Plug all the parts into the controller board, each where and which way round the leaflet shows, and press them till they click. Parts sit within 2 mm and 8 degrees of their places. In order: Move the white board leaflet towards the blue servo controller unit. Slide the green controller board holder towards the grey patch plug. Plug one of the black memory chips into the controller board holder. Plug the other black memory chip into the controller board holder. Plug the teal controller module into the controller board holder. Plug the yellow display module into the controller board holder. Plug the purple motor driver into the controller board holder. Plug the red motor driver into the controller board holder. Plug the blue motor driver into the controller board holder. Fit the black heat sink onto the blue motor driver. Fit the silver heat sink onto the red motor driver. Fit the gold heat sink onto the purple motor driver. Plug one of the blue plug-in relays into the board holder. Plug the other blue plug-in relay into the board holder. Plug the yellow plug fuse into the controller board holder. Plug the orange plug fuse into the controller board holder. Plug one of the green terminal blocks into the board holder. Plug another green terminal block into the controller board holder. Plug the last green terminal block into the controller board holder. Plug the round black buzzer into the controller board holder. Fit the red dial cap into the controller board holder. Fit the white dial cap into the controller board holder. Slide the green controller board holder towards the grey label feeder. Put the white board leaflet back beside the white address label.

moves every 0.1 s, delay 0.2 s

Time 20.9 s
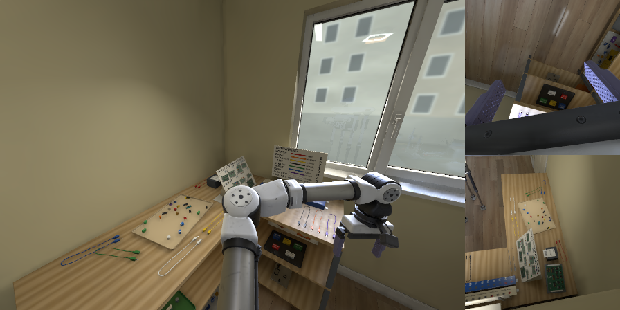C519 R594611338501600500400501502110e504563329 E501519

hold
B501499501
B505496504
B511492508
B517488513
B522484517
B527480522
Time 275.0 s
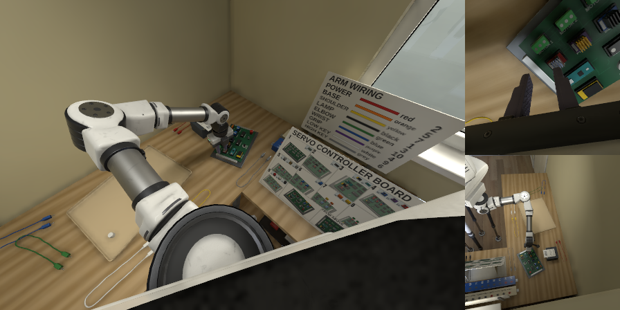C555 R482656364500600501581499559030e428559308 E485555

R447500453
R447500453
R447500452
R447500452e483496433
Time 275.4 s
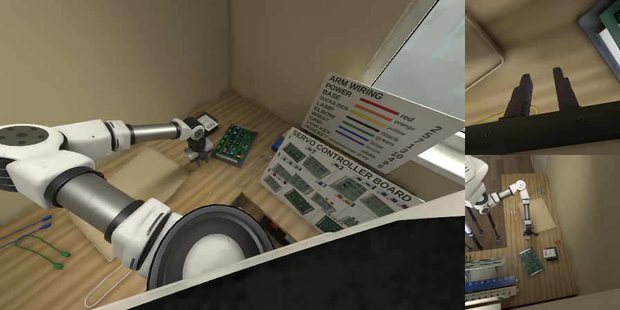C555 R457656342500600501581500559030e411552279 E485555

R448500453e485506429
R448500453e491503429
R447500453
R447501452
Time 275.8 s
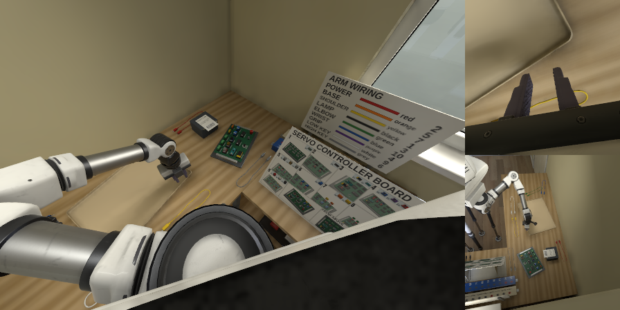C555 R436656323500600501581500559030e406552251 E485555

R447501453e506508436
R447500453e509512438
R447500453e513505446
R447500453500500500500
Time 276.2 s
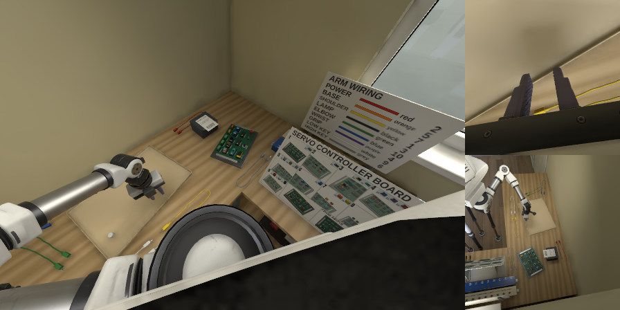C555 R414657304500600501581500559030e408553225 E485555

R448501454
R449501454
R454501459
R461500466
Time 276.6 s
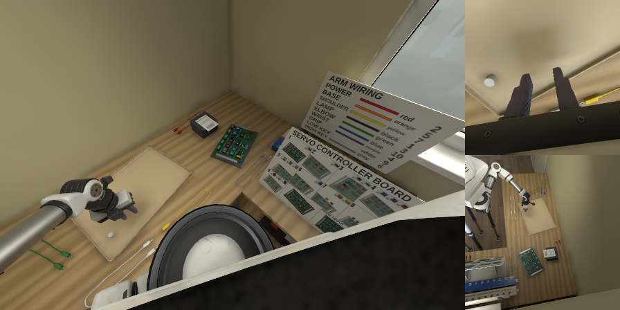C555 R392657284500600501581500559030e414553209 E485555

R471503475
R481507484
R490512491
R496515497
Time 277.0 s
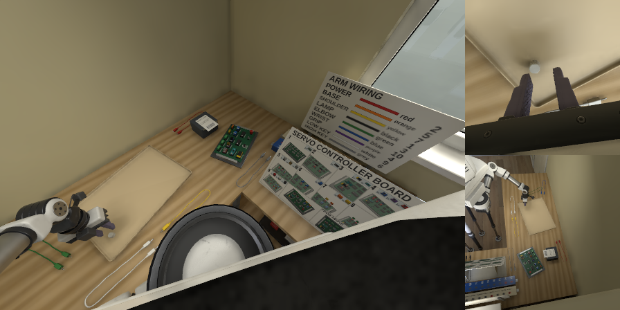C555 R379658273500600501581500559030e417555203 E485555

R499514500
R501511501
R501507500
hold
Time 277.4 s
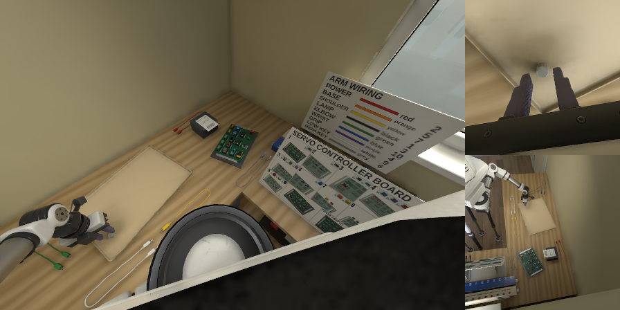C555 R378663272500600500581500559030e416558204 E485555

hold
R500500500
hold
R500503500
R500507499
R500509499
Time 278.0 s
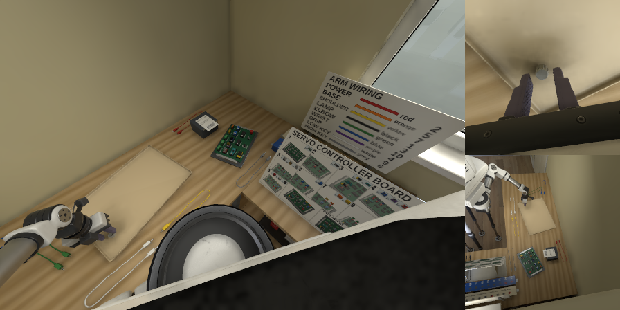C555 R379664272500600500581500559030e415559204 E485555

R500509500
R500507500
R500506500500500501500
hold
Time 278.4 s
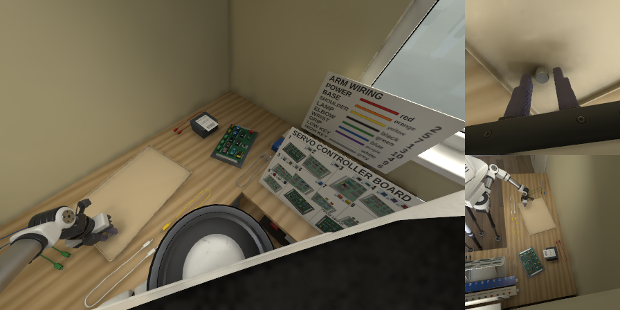C555 R379668272500600500581500559030e415561204 E485555

R500502501
hold
R500500500500500500470
hold
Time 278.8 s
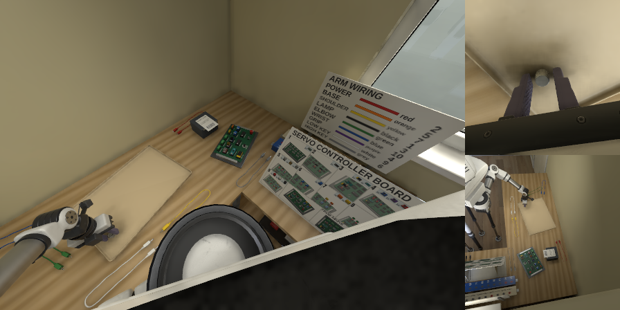C555 R378669272499600500581501559030e415561204 E485555

hold
hold
hold
hold
R500499500
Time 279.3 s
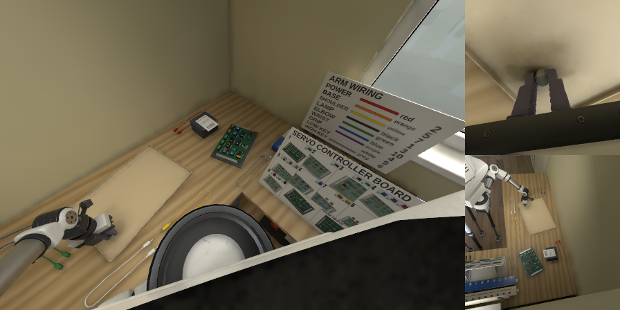C555 R379669272499600500581501559017e415561204 E485555

R500496500
R500493500
R500490500
R500489500
R500491500
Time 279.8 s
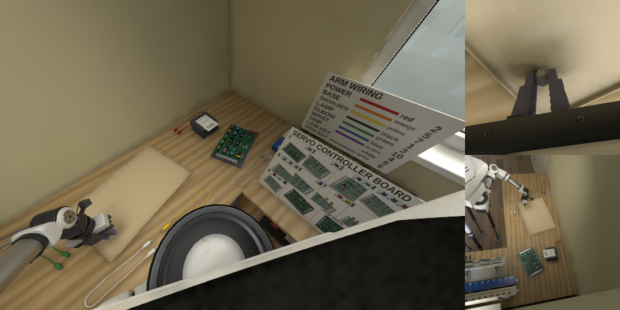C555 R378667272499600500581501559017e415560204 E485555

R500494500
hold
hold
hold
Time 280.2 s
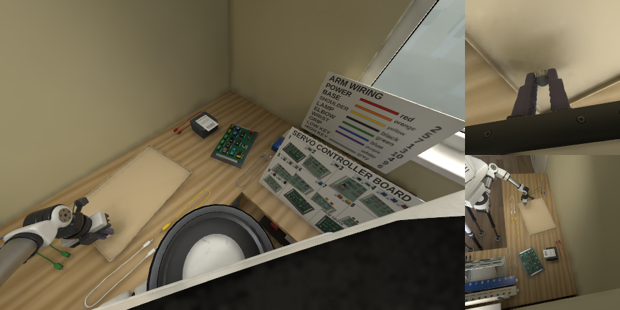C555 R378664272499600500581501559017e416558204 E485555

R504495503
R509490508
R518484516
R528481524
R538483533
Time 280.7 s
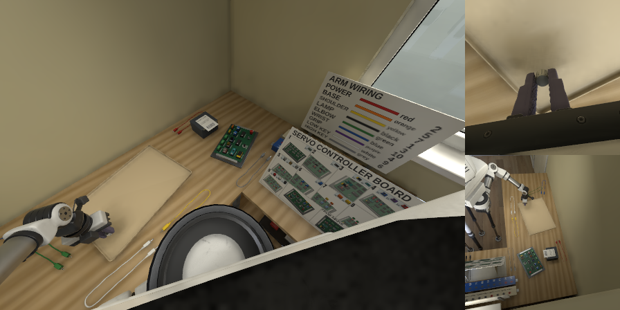C555 R380662274499600500581501559017e416556204 E485555

R546488540500500499500e492492521
R551494543e488498529
R553497545
R554499546
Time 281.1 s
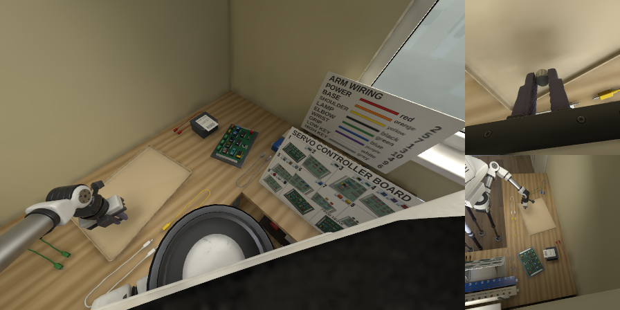C555 R397655288499600500581501559017e413551213 E485555

R554500546
R554500546
R554500546
R553500546
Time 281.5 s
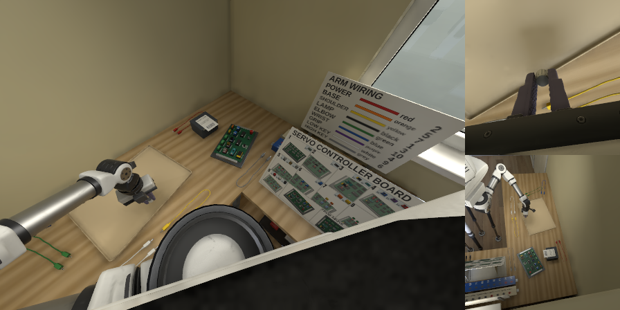C555 R419655307499600500581501559017e407552232 E485555

R553500546
R554500546
R554500546
R553500546
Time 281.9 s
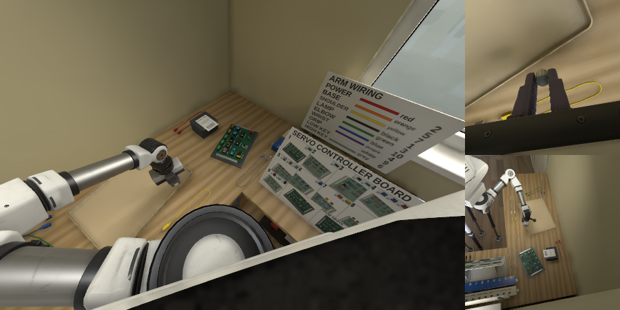C555 R438655323499600500581500559017e405554250 E485555

R553500546
R553500546
R553500547
R553500547
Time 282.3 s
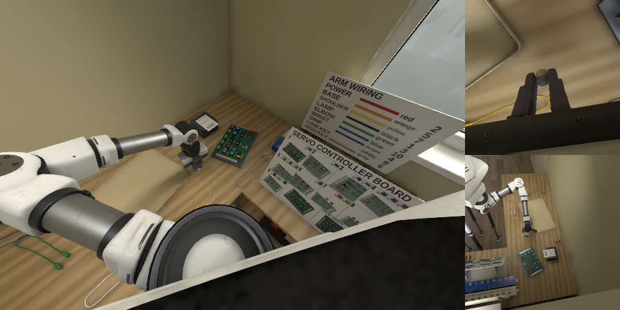C555 R463655345500600500581500559017e412560284 E485555

R554500547
R554500546
R553500546
R553500546
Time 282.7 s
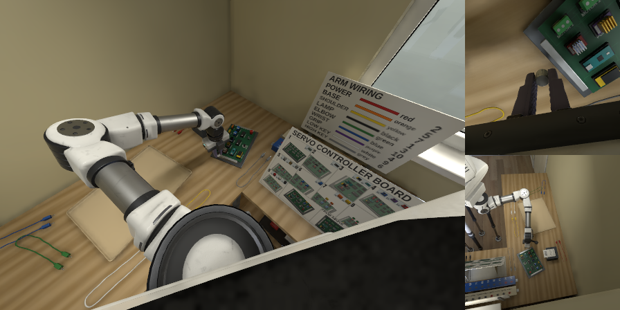C555 R483655361500600500581500559017e422564302 E485555

R552500546
R549500543
R542500537
R533500529
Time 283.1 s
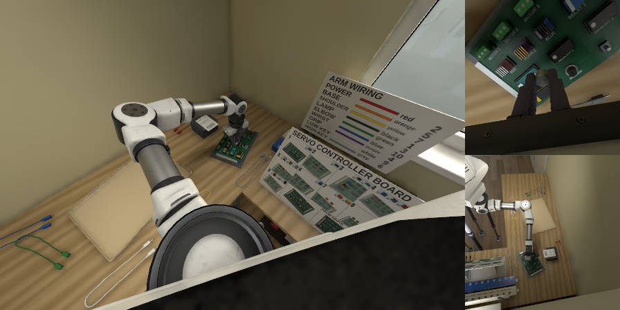C555 R505655380500600500581500559017e441569321 E485555

R523500521
R513503512
R505505506
R501506502
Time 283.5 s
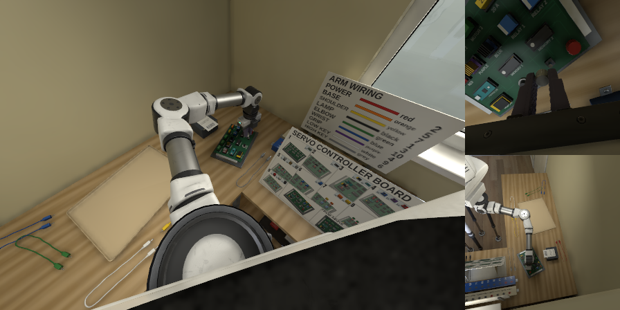C555 R519655392500600500581500559017e457572330 E485555

R499504501
R499503500
hold
R500500500
